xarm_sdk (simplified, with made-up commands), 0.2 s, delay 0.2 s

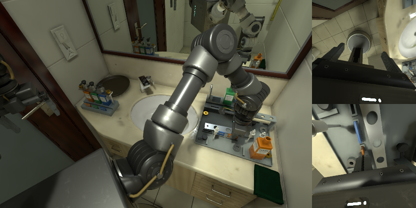R 58 -702 34, 0 0 -100, 55 -83 0, 4. L 386 -23 343, 0 0 -100, 0 -100 0, 110. Base. Camera -101 -212 690, 62 -33 -71, -54 -84 -9
right.set_servo_cartesian([58.2, -702.2, 33.9, 179.8, -0.1, 33.6])
right.set_gripper_position(28)
left.set_servo_cartesian([386.5, -22.5, 342.8, -179.9, 0.0, 0.0])
left.set_gripper_position(850)
base.move(0.0, 0.0, 0.0)

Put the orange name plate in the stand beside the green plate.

right.set_servo_cartesian([78.0, -711.0, 60.4, 179.8, -0.1, 33.6])
right.set_gripper_position(0)
